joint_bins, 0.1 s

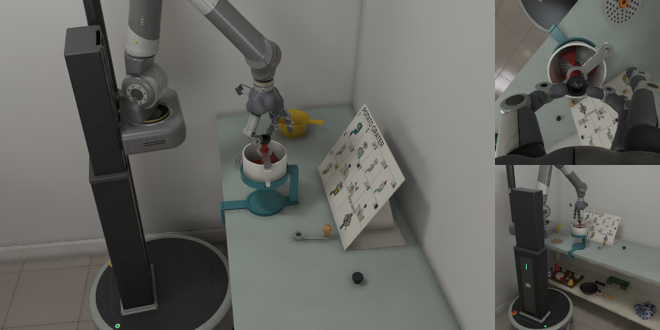R joints 28 5 -1 129 -14 54 -80, 396 -182 271, 0 0 -100, 80 61 0, 31, tips 0 -29 159, 30 95 176, 0 25 160, -30 95 176. Torso joints 783. Base. Camera 64 -1554 1212, 16 79 -60, 97 -22 -3

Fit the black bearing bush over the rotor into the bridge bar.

128 130 128 129 129 125 129 27 128 128 128 128 128 128 128 128 128 128 128 128 128 128 128 128
